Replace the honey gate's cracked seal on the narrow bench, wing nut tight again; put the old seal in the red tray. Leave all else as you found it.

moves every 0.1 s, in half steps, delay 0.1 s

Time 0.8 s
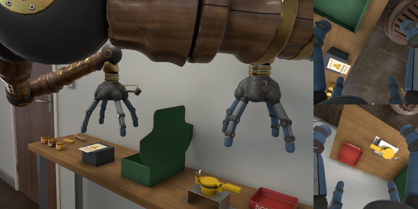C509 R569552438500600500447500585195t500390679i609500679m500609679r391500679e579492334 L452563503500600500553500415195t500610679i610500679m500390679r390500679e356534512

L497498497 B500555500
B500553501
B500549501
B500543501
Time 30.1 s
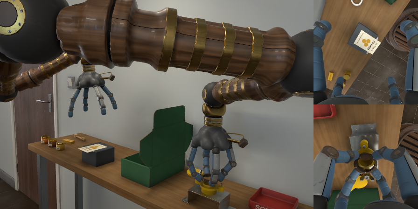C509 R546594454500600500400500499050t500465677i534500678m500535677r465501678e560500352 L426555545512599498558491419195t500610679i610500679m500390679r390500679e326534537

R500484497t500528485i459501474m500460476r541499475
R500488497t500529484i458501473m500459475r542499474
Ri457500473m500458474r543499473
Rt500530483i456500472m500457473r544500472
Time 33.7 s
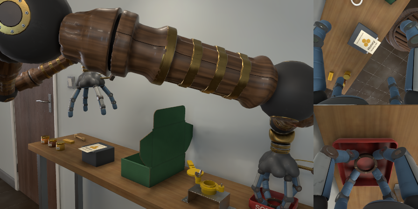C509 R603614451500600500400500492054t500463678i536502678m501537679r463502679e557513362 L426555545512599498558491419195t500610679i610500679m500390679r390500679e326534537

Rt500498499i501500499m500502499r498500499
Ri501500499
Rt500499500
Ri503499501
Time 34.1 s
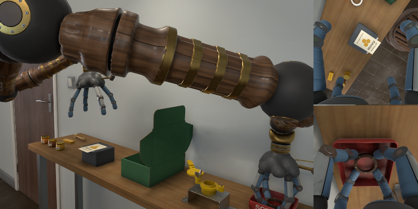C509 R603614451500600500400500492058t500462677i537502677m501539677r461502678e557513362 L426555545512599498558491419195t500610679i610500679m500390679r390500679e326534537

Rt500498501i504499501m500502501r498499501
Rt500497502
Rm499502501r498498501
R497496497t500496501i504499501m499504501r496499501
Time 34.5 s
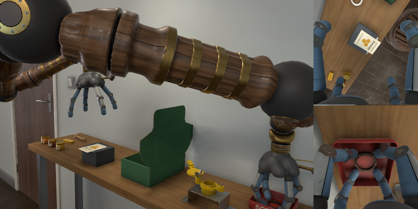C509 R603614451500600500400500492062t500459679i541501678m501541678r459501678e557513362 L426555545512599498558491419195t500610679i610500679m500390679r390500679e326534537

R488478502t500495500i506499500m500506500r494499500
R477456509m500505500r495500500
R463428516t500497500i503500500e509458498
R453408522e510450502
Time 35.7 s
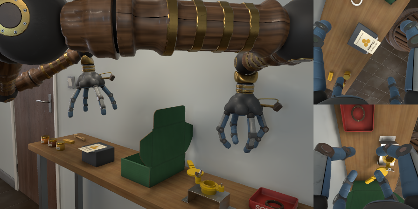C509 R570562467501600501400501492073t500453679i547500679m500546679r454500679e560483363 L426555545512599498558491419195t500610679i610500679m500390679r390500679e326534537

R411420537
R409422541e489458549
R407426542e487460556
R404430545e484464561
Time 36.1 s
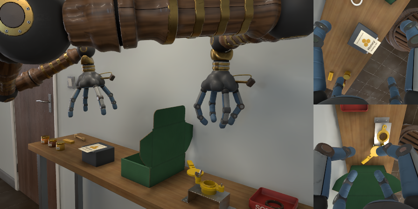C509 R550545476501600500400501492073t500453679i547500679m500546679r454500679e557473371 L426555545512599498558491419195t500610679i610500679m500390679r390500679e326534537

R405436549e481470567
R404442553e476470573
R402450557e471474580
R401460563e465480588
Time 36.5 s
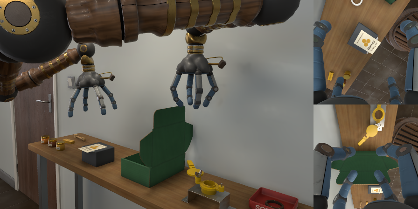C509 R529533489501600500400501492073t500453679i547500679m500546679r454500679e552465387 L426555545512599498558491419195t500610679i610500679m500390679r390500679e326534537

R402474567e460490592
R405486573e456496593
R409506578e450506598
R414524581e445518599
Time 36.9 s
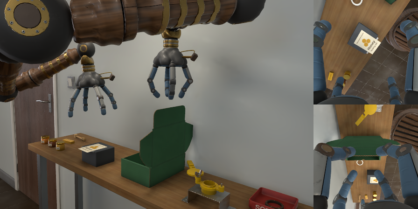C509 R507530506500600500400500492073t500453679i547500679m500546679r454500679e542464407 L426555545512599498558491419195t500610679i610500679m500390679r390500679e326534537

R424544581e444534595
R433560578e443544588
R442578571e444548579
R450588564e445550571
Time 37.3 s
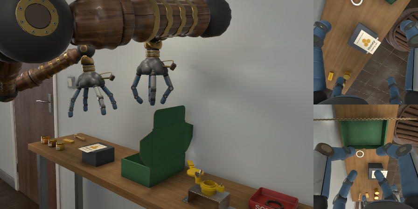C509 R491543524500600499400500492073t500453679i547500679m500546679r454500679e529472426 L426555545512599498558491419195t500610679i610500679m500390679r390500679e326534537

R460590552
R470586544
R476584536e458554544
R479586534e460548534
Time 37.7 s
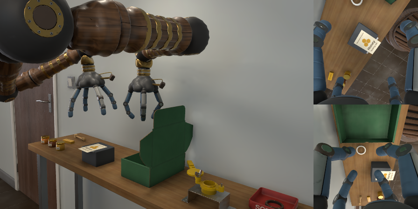C509 R483562535500600499400500492073t500453679i547500679m500546679r454500679e519483437 L426555545512599498558491419195t500610679i610500679m500390679r390500679e326534537

R483588530
R485588529
R488588526
R490590525e452552527
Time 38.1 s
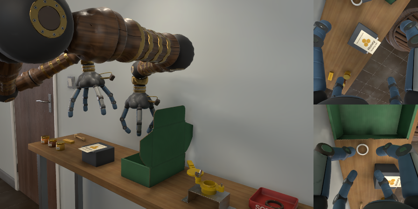C509 R479582542500600499400500492073t500453679i547500679m500546679r454500679e510495444 L426555545512599498558491419195t500610679i610500679m500390679r390500679e326534537

R491590523e448550529
R493588522e445554525
R496576517
R499556511
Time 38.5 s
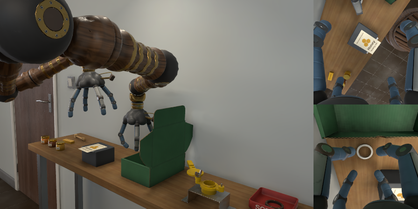C509 R477601548500600499400499492073t500453679i547500679m500546679r454500679e499506449 L426555545512599498558491419195t500610679i610500679m500390679r390500679e326534537

R501530504
hold
R502498496
hold
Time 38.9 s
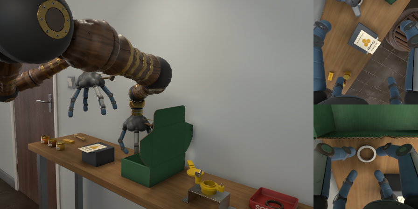C509 R477605549500600500400500492073t500453679i547500679m500546679r454500679e497508449 L426555545512599498558491419195t500610679i610500679m500390679r390500679e326534537

hold
hold
R495522497
R490544498
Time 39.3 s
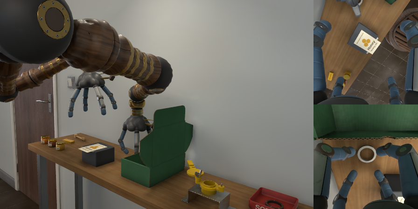C509 R477607549500600500400500492073t500453679i547500679m500546679r454500679e497510449 L426555545512599498558491419195t500610679i610500679m500390679r390500679e326534537

R493544498
R497532497
R499516496
hold
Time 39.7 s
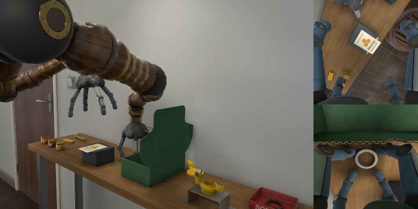C509 R476615549500600500400500492073t500453679i547500679m500546679r454500679e493515450 L426555545512599498558491419195t500610679i610500679m500390679r390500679e326534537

hold
Rt500502500i497500500m500498500r502500500
Rt500504500i495500500m500496500r504500500
Rt500504500r504500500
Rt500504500i495500500m500496500r504500500
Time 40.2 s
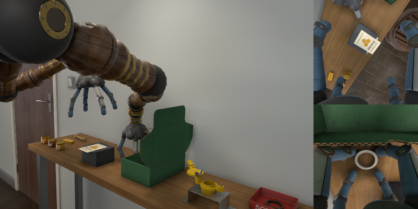C509 R476615549500600500400500492068t500456679i544500679m500544679r456500679e493515450 L426555545512599498558491419195t500610679i610500679m500390679r390500679e326534537

Rt500504500i495500500m500496500r504500500
Rt500504500i495500500m500496500r504500500
Rt500504500i495500500m500496500r504500500
Rt500505500i499500500m500496500r504500500
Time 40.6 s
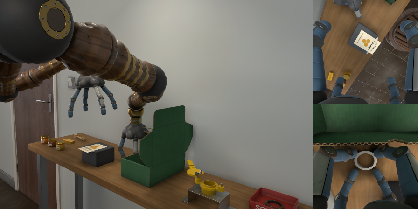C509 R476615549500600500400500492059t500461679i539500679m500540679r460500679e493515450 L426555545512599498558491419195t500610679i610500679m500390679r390500679e326534537

Rt500499500i501500500m500496500r504500500
Rm500496500r504500500
Rm500496500r504500500
Rm500496500r505500500
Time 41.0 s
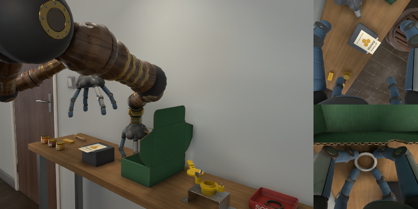C509 R476615549500600500400500492055t500461679i539500679m500535679r465500679e493515450 L426555545512599498558491419195t500610679i610500679m500390679r390500679e326534537

Rm500495500r505500500
Rt500501500i498500500m500499500r501500500
Rt500505498i491500497m500493497r507500497
hold
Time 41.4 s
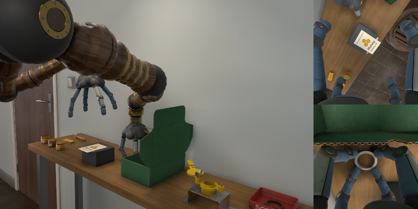C509 R476615549500600500400500492053t500460679i539500679m500533679r467500679e493515450 L426555545512599498558491419195t500610679i610500679m500390679r390500679e326534537

Rt500505498i491500497m500493497
Rt500504499
Ri495500499m500498500
Rt500502500i496500499m500497499r504500499
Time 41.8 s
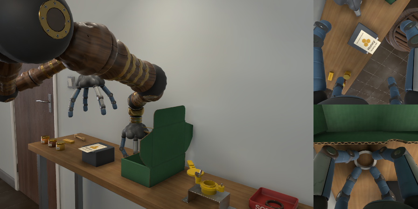C509 R476615549500600500400500492043t500466677i533500677m500528677r471500677e493514450 L426555545512599498558491419195t500610679i610500679m500390679r390500679e326534537

Rt500502499i494500498m500496498r505500498
R499498496t500503499i493500497m500495497r507500497
R500476494t500503499i492500497m500494497r508500497e500484506
R500446494t500503499i491501496m500493497r509501496
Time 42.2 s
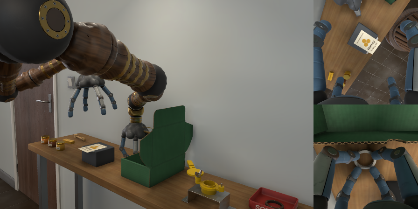C509 R476613549500600500400500492040t500467677i533499677m500526676r471499677e494513450 L426555545512599498558491419195t500610679i610500679m500390679r390500679e326534537

R502408493t500504499i490501496m500493497r510501496
R499386490t500504498i489500495m500495498r511500495e529440497
R505374488t500504498i487499494m500496498r512499494e527432498
R509370482t500504498i486499494m500496498r513499493e529432491
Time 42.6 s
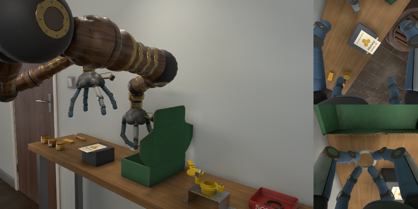C509 R477590548501600501400501492030t500469676i533501677m500519673r471501677e503499448 L426555545512599498558491419195t500610679i610500679m500390679r390500679e326534537

R513372476t500505498i485499493m500496498r515499493e532434486
R521376466498502501500t500504498i484499493r516499492e536436480 Le500500500
R528382455t500506499i491500497m500494498r509500497e542440472
R532386449t500493505i512500508m500512508r488500508e544440465
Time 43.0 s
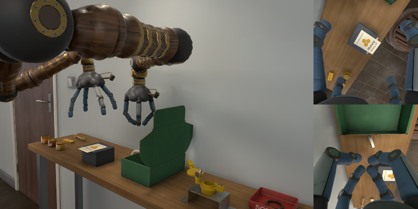C509 R481563541500600501400501493020t500475674i518500671m500515671r486500670e515484441 L426555545512599498558491419195t500610679i610500679m500390679r390500679e326534537

R539388443t500494505i510500508m500510508r489500509e544440460
R543392437497502500500t500496504i508500507m500508507r492500507e545444454
R534426450t500502501i499500502m500499502r500500502e531468466
R513470476t500504500i496500500m500496500r504500500e508492491
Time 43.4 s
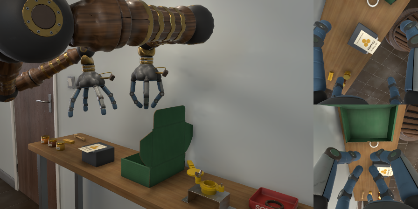C509 R490542529501600501400501494033t500471679i527500679m500524679r477500679e526472430 L426555545512599498558491419195t500610679i610500679m500390679r390500679e326534537

Rt500505500i495500500m500495500r505500500e494502505
Rt500505500i495500500m500495500r505500500
Rt500504500i495500500m500495500r505500500
Rt500504500i495500500m500495500r505500500
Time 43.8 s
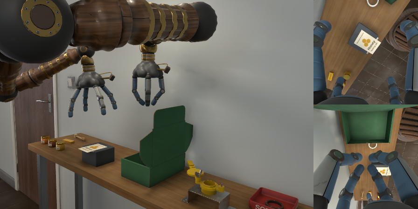C509 R490542529500600500400500494022t500476679i521500679m500518679r482500679e525472430 L426555545512599498558491419195t500610679i610500679m500390679r390500679e326534537

Rt500504500i495500500m500495500r505500500
Rt500504500i495500500m500495500r505500500
Rt500505500i494500500m500494500r505500500
Rt500505501i494500500m500494500r506500500
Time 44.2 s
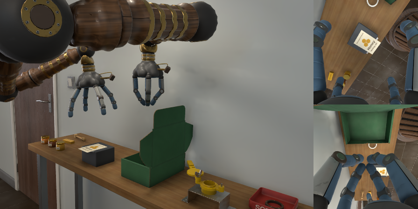C509 R490541529500600500400500494012t500481679i516500679m500513679r487500679e525472430 L426555545512599498558491419195t500610679i610500679m500390679r390500679e326534537

Rt500505500i494500499m500494499r506500499
Rt500505500i493500499m499494499r506500499
R497500497t500502500i500500499m499501499r499501499
R491514502t500495500i507500499m499509499r491501499
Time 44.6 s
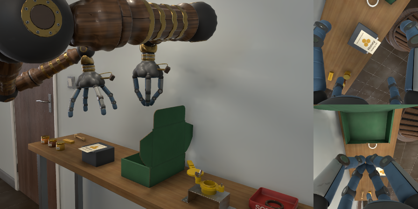C509 R490542529500600500400500494006t500486680i513499680m500511681r489499681e525472430 L426555545512599498558491419195t500610679i610500679m500390679r390500679e326534537

R481534508t500489499i513501499m500514498r486501498
R474548512t500484499i517500499m500518499r482500499
R470552515t500482500i519500500m500520500r480500500
R472552516501498502500t500482500i519500500m500520500r480500500e475532526
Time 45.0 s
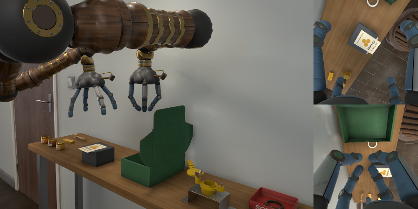C509 R485552532500600500400500494038t500470679i528500678m500528679r472500678e522478435 L426555545512599498558491419195t500610679i610500679m500390679r390500679e326534537

R470554515t500485500i517500500m500517500r483500500e474526525
R474554512
R472554513i506500500
R475556511
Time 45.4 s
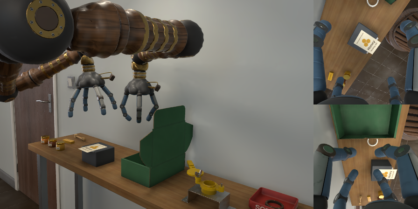C509 R479564536500600500400500493069t500456679i544500678m500544679r456500678e517485439 L426555545512599498558491419195t500610679i610500679m500390679r390500679e326534537

R476556512
R479556510e473534521
R481558508502498499500e473532518
R482560507e475534514
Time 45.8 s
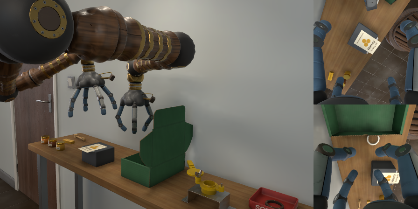C509 R474578539500600500400500492070t500455679i545500678m500545679r455500678e512492443 L426555545512599498558491419195t500610679i610500679m500390679r390500679e326534537

R484560506e473538515
R488560505e473538515
R491562502e475538514
R491562502e477538509
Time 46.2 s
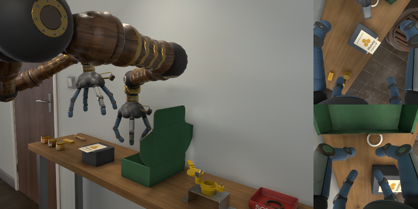C509 R471592541500600499400500492070t500455679i545500678m500545679r455500678e507500445 L426555545512599498558491419195t500610679i610500679m500390679r390500679e326534537

R493560501e478538505
R497556500e478538505
R497550497e478530508
R497532497
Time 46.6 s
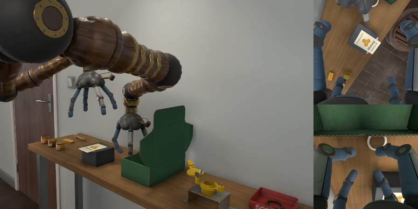C509 R470605542500600500400500492070t500455679i545500678m500545679r455500678e503507446 L426555545512599498558491419195t500610679i610500679m500390679r390500679e326534537

hold
hold
hold
hold
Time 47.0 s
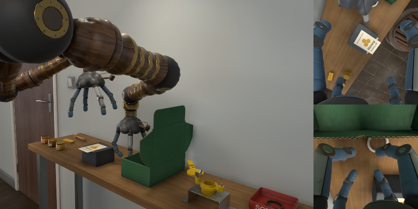C509 R470606542500600500400500492070t500455679i545500678m500545679r455500678e503508446 L426555545512599498558491419195t500610679i610500679m500390679r390500679e326534537

hold
R499516496
R498536494
R498540494
R500530497
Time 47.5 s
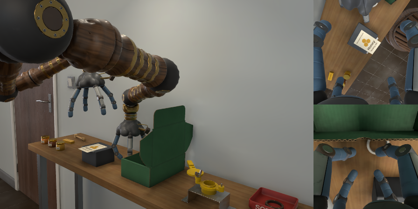C509 R470612542500600500400500492070t500455679i545500678m500545679r455500678e502512446 L426555545512599498558491419195t500610679i610500679m500390679r390500679e326534537

R506516508
R514502520
R516496525503500500500
R518496527
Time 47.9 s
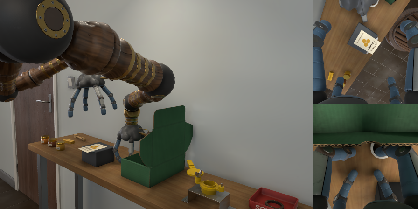C509 R472615545500600500400500492070t500455679i545500678m500545679r455500678e497514448 L426555545512599498558491419195t500610679i610500679m500390679r390500679e326534537

R515496527507500499500
R508494528513500500500
R498494525513500500500
R491494523511500501500e482498510
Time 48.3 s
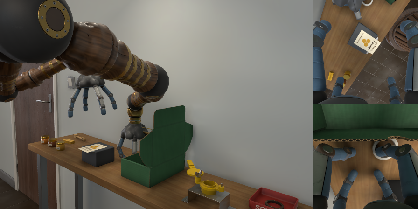C509 R475615552500600506400500492070t500455679i545500678m500545679r455500678e495515449 L426555545512599498558491419195t500610679i610500679m500390679r390500679e326534537

R485494523511500501500
R483492523508502501500
R483496520506500500500
R485494516506500500500
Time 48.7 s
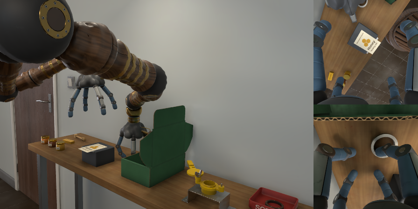C509 R472614558499599512400500493070t500455679i545500678m500545679r455500678e491514451 L426555545512599498558491419195t500610679i610500679m500390679r390500679e326534537

R493476504
R502458490500500500500
R510464465492500499500
R509482445483500499500e513484497
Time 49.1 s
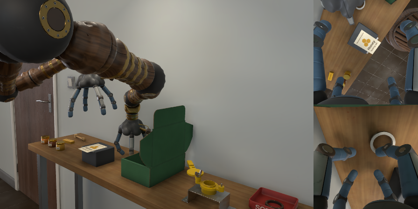C509 R471608558499599513400500493070t500455679i545500678m500545679r455500678e495511450 L426555545512599498558491419195t500610679i610500679m500390679r390500679e326534537

R509494443483500499500
R505496451484500500500
R502496469489500499500
hold
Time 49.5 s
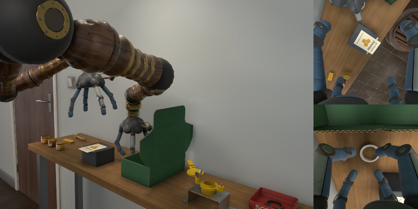C509 R473607547500600501400500493070t500455679i545500678m500545679r455500678e499509448 L426555545512599498558491419195t500610679i610500679m500390679r390500679e326534537

R499498496
hold
hold
hold
hold
